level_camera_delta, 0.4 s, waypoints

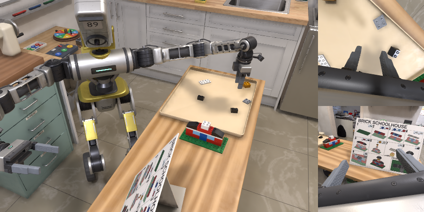R -330 605 520, 99 7 -10, -7 -33 -94, 110. L 401 711 1102, -1 100 -1, 0 -1 -100, 44. Base. Camera 818, 0 61 79, 100 -1 0

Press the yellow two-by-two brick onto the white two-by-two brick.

R500500500 L587542624501477499500 B500500500
